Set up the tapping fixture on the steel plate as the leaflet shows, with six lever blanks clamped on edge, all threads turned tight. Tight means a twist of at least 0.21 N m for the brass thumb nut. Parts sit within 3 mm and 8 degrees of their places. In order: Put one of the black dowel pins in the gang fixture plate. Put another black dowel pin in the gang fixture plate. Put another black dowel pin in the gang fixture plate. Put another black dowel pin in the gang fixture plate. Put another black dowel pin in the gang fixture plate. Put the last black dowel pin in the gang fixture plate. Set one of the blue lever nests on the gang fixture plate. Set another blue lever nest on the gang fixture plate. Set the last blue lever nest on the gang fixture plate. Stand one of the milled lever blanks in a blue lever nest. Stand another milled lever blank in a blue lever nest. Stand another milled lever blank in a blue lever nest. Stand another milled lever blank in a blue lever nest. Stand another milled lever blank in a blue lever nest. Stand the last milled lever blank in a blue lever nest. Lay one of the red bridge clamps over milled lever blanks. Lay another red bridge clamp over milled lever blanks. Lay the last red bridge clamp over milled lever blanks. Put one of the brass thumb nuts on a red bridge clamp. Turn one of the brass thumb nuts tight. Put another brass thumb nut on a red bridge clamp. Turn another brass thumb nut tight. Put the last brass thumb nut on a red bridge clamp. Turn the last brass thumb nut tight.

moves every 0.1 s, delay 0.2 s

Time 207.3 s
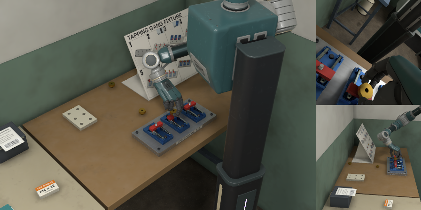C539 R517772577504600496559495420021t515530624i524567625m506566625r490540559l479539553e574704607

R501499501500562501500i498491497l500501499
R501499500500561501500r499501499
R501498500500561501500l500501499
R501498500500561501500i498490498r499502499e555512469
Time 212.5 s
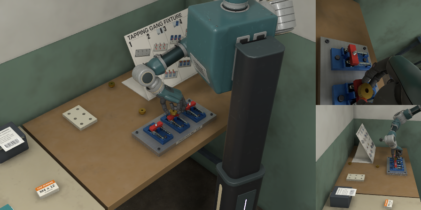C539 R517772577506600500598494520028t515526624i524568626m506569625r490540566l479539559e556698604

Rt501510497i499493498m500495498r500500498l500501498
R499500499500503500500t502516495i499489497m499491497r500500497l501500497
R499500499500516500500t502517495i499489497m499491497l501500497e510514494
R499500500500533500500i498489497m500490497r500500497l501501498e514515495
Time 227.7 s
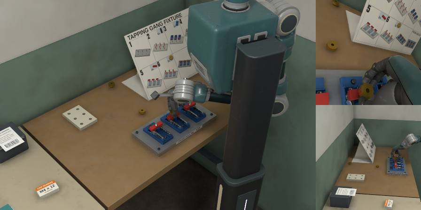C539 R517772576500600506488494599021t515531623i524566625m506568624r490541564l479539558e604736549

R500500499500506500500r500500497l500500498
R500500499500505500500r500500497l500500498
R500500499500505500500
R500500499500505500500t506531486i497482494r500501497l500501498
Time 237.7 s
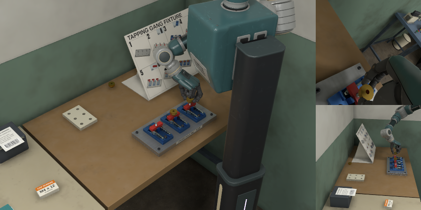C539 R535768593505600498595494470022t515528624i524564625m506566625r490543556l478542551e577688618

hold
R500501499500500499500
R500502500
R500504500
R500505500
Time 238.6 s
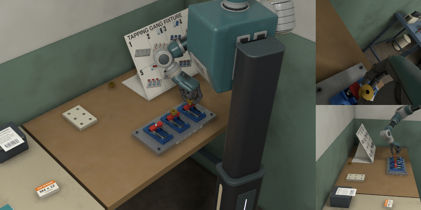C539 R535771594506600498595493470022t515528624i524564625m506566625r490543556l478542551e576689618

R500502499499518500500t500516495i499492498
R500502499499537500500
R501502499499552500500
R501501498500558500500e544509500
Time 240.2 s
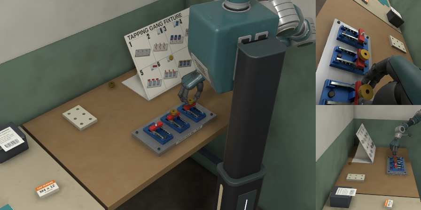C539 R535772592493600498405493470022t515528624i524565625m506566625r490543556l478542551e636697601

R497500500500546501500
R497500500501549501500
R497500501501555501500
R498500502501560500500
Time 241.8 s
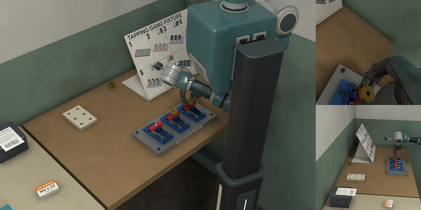C539 R534772593505600504575493566026t515524624i524565625m506567625r490543556l478542551e585736536

R501499498500438499500r500499502l501498504e577487536
R500500497500438499500t500498500r500498506l500499503
R500500497500437499500t500500501r500499504l501498505e571470552
R499499498499437500500m500500501r500497504l500499503
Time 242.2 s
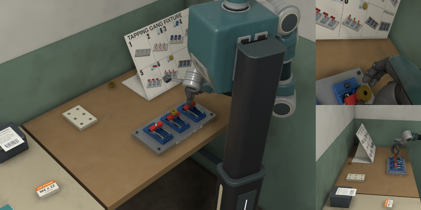C539 R535771593501600506507494600035t515521624i524571625m506572625r490542558l478541553e611735546

R500499498499438500500t500501500i499501500r500498503l500500503
R500499499500439500500r500499503l500500502e540447566
R500499499500442500500
R500499500499446500500l500500501
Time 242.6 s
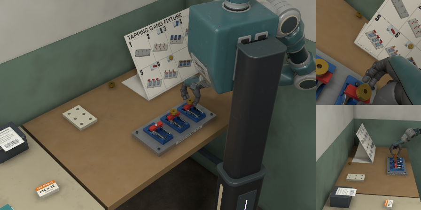C539 R535771593497600504429495570035t515522625i524572625m506572626r490539563l478540557e636721568

R500499499499452500500r500501501l500500501
R500499500500458500500r500501501
R500499500500461500500r500501501
R500499501500463500500r500500501l501499501
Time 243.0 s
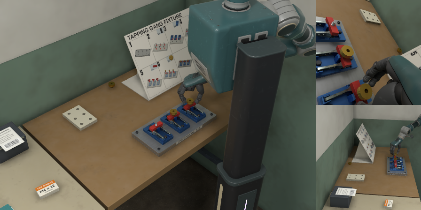C539 R535772593495600501400495506035t515522624i523572625m506572626r490540565l478540559e641702592

R499499502500463500500r500500501e474473534
R499500501500463500500
R498499500500461500500
R498499499500454499500
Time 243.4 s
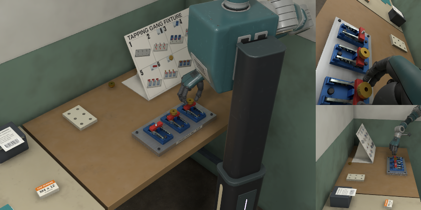C539 R536772594496600499411495455035t515522624i523572625m506572626r490540566l479539560e632688609

R497499499500445499500
R497500499500440499500
R497500499500439499500e440501514
R498500498501439499500
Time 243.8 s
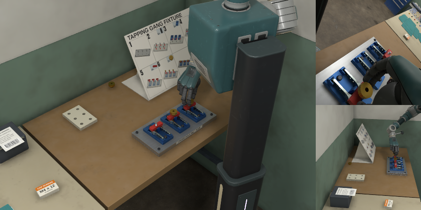C539 R535771594497600496459495409035t515522624i523572625m506572626r490540566l479539560e619688615

R498500498501439499500e438495508
R499500498501439499500
R499500498502438499500e445492500
R499500498502438499500
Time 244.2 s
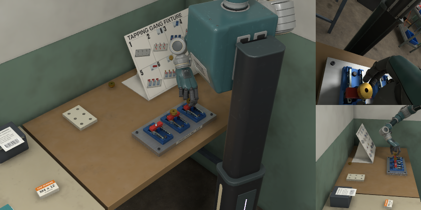C539 R534771594501600495541495409035t515522624i523572625m506572626r490540566l479539560e595688620

R499501498502440499500t500503500i500499500m500496499e455489496
R499501498501445499500t500505500i500496500m500494499
R500500498501453499500m500495500
R500500498501471500500t500504500i500496500m500501500
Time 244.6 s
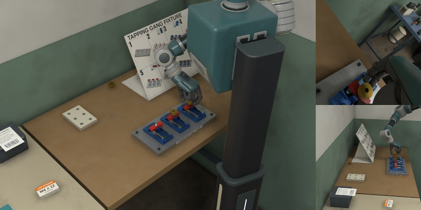C539 R534771593505600498595495470033t515523624i523572625m506570625r490540566l479539560e575685619

R499499499501489500500t500504500i500496500m500502500
Rt500501500i500499500m500498500
R499500499t500507498i500497499m500494499r500500498l500500498
R499500498500503500500t501508498r500500497
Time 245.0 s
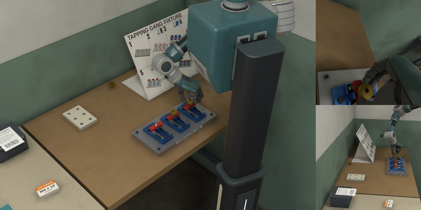C539 R534771593505600500600495505026t515528624i524568625m506569625r490540566l479539560e568682618

R499500499500518500500t501509497i499496499m500494498l501500497
R499499500500535500500t501511497i499495499m499493497r500500497
R500499501500549500500t501511497i499494499m499492497r500500497l501501497e527508504
R500499501500556501500t501512497i499493498m500491497r500500497
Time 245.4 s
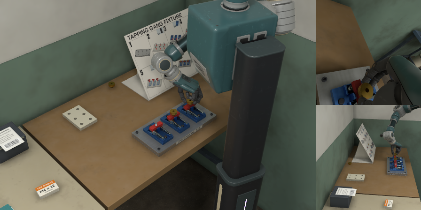C539 R534771593505600500599495489023t515530624i524568625m507567625r490540563l479539557e569683618

R500499501500559501500r500500497l500500498
R500499501499560501500t502514496i499492498m500490497r500500497l500500498e549507502
R501498501499560501500t502516495i499491498m499489496l500500498
R501498501500560501500t502518494i499490498m499488496r500501498l500501498
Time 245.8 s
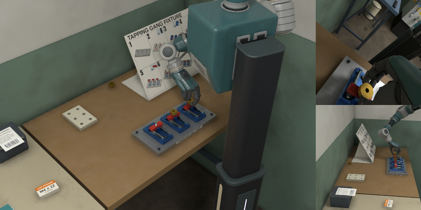C539 R535771594503600496563495422022t515530624i524567625m507567625r491540560l479539554e583687620

R501498501500560501500e560502493
R501498500500560501500l500501499
R501498500500560501500i498490497r499501499l500501499
R501498500500559501500e554494484
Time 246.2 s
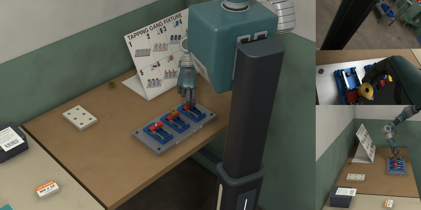C539 R535772594500600495484495401021t515531624i524567625m506567626r491541558l479540552e605689618

R500498500500554502500t502516495r499501499l500501499
R500498499501548502500e541507475
R499497498500544502500t501515495i498490497r500502499e540524462
R500497498500542501500t499514496i498491498m500491496e535532455
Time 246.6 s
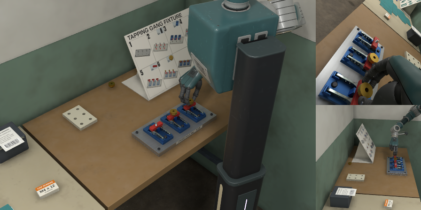C539 R535772594496600497419495442021t517531624i524568625m506567626r490541557l478542551e626688613

R500498498500541501500
R499498498501541500500t499515495m500490496
R498498498501545500500m500490496
R498498499501549501500
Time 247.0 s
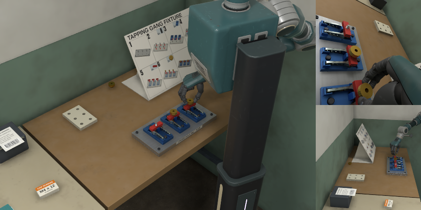C539 R535772593495600499400495497022t516530624i523567625m506566626r490543556l478542551e639699596

R498498500501554501500
R498498500501558501500
R498498500501560500500t501515496i499493498m500491497e460546427
R498498501501560500500
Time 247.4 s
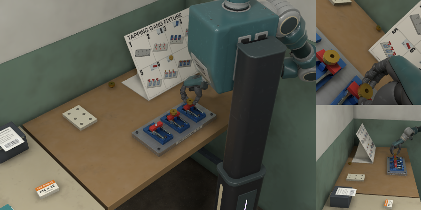C539 R535772593496600502422495563022t515529624i523566625m506566625r490543556l478542551e640716573

R498499501501560500500e436532441
R499499501501561500500
R499499502501560500500t502515496i499495498m499493497e424515460
R499499502500559499500t501512497i499496499m499495498e424507473
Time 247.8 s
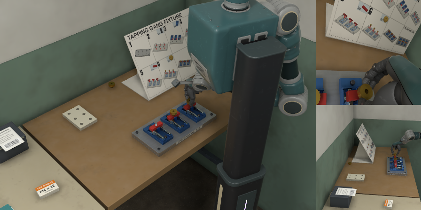C539 R535772592499600505496495600022t515528624i523566625m507565625r490543556l478542551e620732545

R499500502500554499500t500505499i500499500m500498499e437503499
R498499502500545500500t499500500i500501500m501501500e452500511
R500499502501514500500t500499500i500501500m501501500
R500499500501479499500t501499500i500502500m500502500
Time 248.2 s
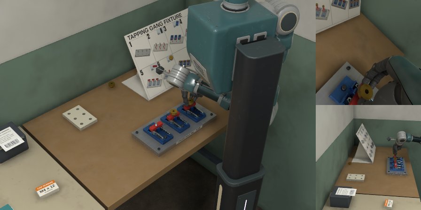C539 R534772593503600504568495573024t514527624i523566625m506566625r490543556l478542551e591736534

R501500499501454499500t502499500i500503500m500502500
R501500499500444499500t501497500i500505500m500506500r500500501l500500501e570496527
R501499498500439499500t500497499m500505500r500498504l500498504
R501499499500438499500r500499503l500499503e576479546
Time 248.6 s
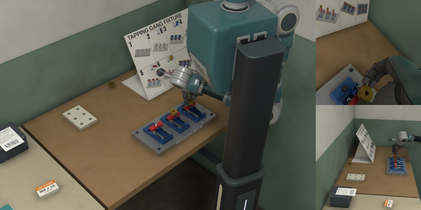C539 R534771593502600505544494590029t515524625i523568625m507568626r490543556l478542551e597736538

R500499498500438500500t500499500m499500500r500498506l501498505
R500500498500438500500r500500504l500500503
R499499498500438500500r500500504l500500503e552454565
R500499499500439500500t500501500r500500502l500500502
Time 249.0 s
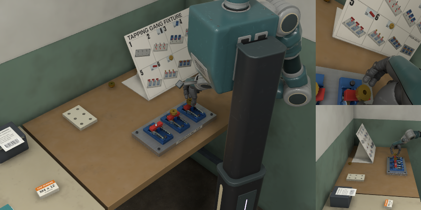C539 R535771593498600505462494592036t515521624i523572625m506572626r490541561l478540556e625729555

R501499499499443500500r500500502
R501499499499447500500
R500498500499451501500r500500502l501500501
R500499501500457501500r500499501
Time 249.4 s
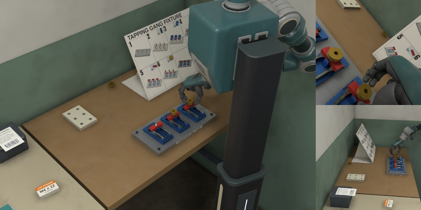C539 R535772593496600502407495535035t515522624i523572625m506572626r490541564l478540558e641711580

R500499502500461500500r500499501
R500499501500463500500l500499501
R500499501500463500500
R499500501500463500500
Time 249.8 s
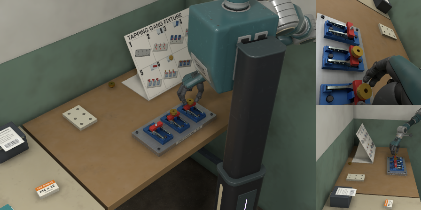C539 R535772594495600500403496476035t515522624i523572625m506572626r490540566l479540559e637695602

R499499500500460499500
R498499499500453499500
R498500499500445499500
R497500499500441500500
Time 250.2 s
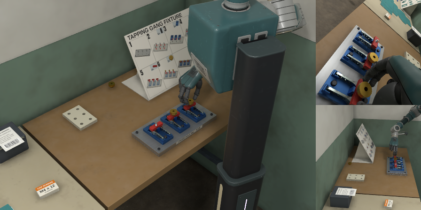C539 R535772594497600497430496429035t515522624i523572625m506572626r490540566l478539560e626688612

R497500499500439499500e440500514
R498500499501439499500
R498500499501439499500
R499500498501440499500e444494503
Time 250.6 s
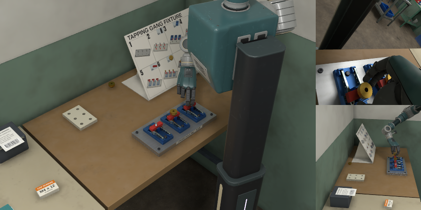C539 R535771594500600495504495400035t515522624i523572625m506572626r490540566l478539560e606690618

R499501497502440499500
R499501498502440499500
R499501498502441499500t500503500i500498500m500496500e458489497
R500500498501446499500t500505500i500496500m500495500
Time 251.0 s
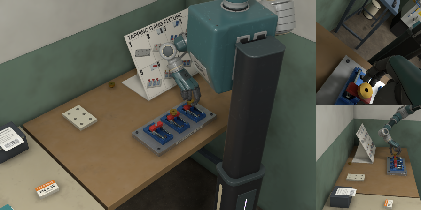C539 R534771594503600496577495437035t515522624i523572625m506572626r490540566l478539560e584688619

R500500498501455500500m500495500
R500500498501474500500t500504500i500496500m500500499
R499500499501490500500t500504500i500496500
Rt500502499i500499500m500497499
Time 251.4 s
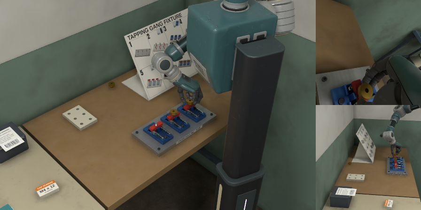C539 R534771593505600500600495501027t515526624i524569625m506568626r490540566l478539560e570684618

Rt500508498i500497499m500493499r500500498l501501498
R499500499500505500500t501513496i499494498m500491498r500500497
R499500499500520500500t502515496i499493498m500491497r500500497l501500497
R499500500500536500500t502516495i499492498m500490496r500500497l501500497
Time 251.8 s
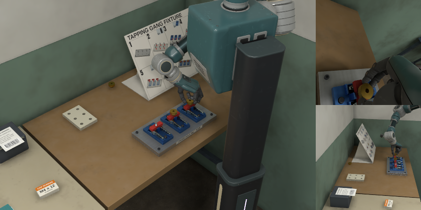C539 R534771594505600500600495504024t515528624i524568625m506567625r490540565l479539559e569684618

R500500501500550501500t502513496i499493498r500500497e527508503
R500500501500557501500t501511497i499494498m500492497r500500497l500500498
R500499501500560501500t502513497m500491497r500500497l500500498
R500499501499560501500t502515495i499492498m500489496l500500498e549508501
